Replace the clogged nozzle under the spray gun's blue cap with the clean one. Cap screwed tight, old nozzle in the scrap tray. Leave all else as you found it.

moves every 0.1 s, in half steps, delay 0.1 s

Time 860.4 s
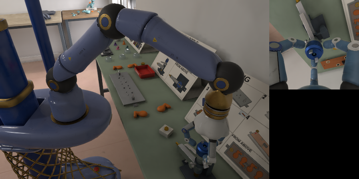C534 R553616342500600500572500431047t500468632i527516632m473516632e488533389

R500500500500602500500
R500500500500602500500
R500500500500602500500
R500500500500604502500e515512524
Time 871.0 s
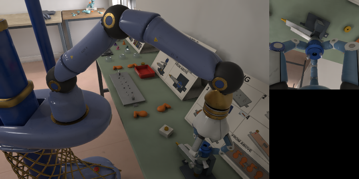C534 R552616342500600500528500404036t500475632i523514632m478513632e491534393

R500496502500396500500
R502496502502396500500
R502496502502398500500
R502496502500398500500
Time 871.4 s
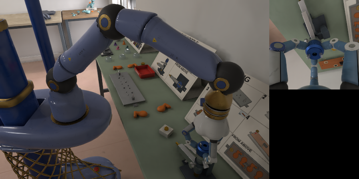C534 R552616342500600500588500452036t500475632i523514632m478513632e488533389

R499494504500396500500
R499494504502396500500
R499494504502396500500
R499494504500396498500
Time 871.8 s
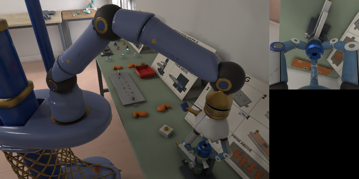C534 R552615342499600500596501528036t500475632i523514632m478513632e486532385

R499494506502396498500
R499494506502396500500
R497494504500396500500
R497494505500398500500
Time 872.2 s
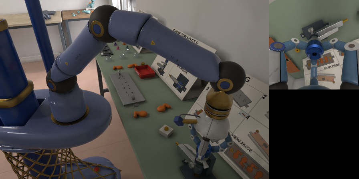C534 R553615342500600500548501588036t500475632i523514632m478512632e484532381

R497494504502396500500
R497496504502398500500
R497498504502408500500
R497498504502426500500
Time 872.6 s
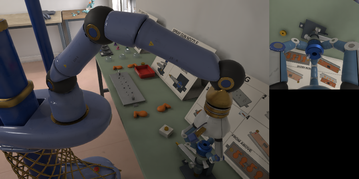C534 R553615342500600499473501596035t500475633i523513632m478513632e481532377

R497498504502456500500
hold
R496500501t500519487m524487481
hold
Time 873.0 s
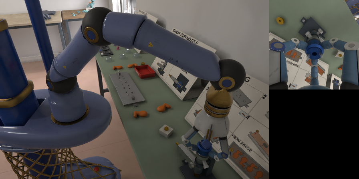C534 R553614342500600500448500585035t500475633i524513632m479513632e480532375

R498500502
R498492502
R498480502
R498468500t500517489i476488484m521487484
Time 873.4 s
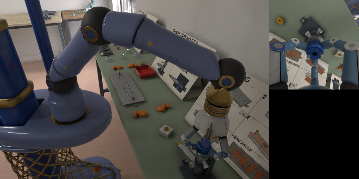C534 R552613343500600500448500585035t500475632i524513632m480514632e480532375

R496460501t500514491i480490488m516489488
R481460514t500513492m516489489
R460468533500498500500
R438498552500496500500t500514491i479490487m517489488
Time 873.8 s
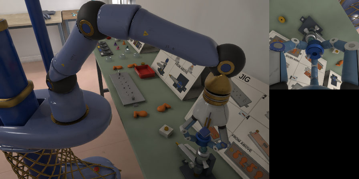C534 R550605345500600500448500586035t500475632i524513632m479513632e477529377

R423530566500496502500
R420554569500496502500t500516489i477489484m520487485
R423568566502496502500t500518488i475487482m522486483
R431582555502494500500t500519488i474487481m523486482
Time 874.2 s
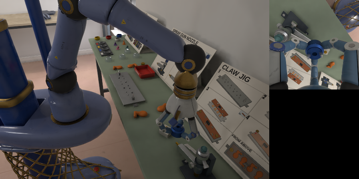C534 R534613359500600499445501584035t500475632i524513632m479513632e465518385

R446592544
R463596531500496502500m522485482
R475596519500494502500e537518489
R488580510
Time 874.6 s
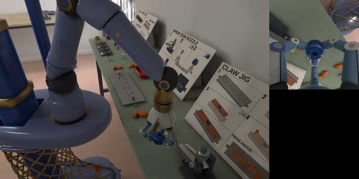C534 R523634368500600500442500582035t500475632i524513632m479513632e464517387

R495560505500498500500
R498548502
R500536500
R500524500
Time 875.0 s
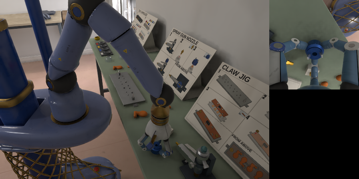C534 R522647369499600500441500581035t500475632i524513632m479513632e471522384

R500516500t500517489i475488483m520486484
R500508500t500514492i479491488m516488489
Rt500514491i478491487m517487488
Rt500516490i476489485m519486486
Rt500518488i474488482m521485483
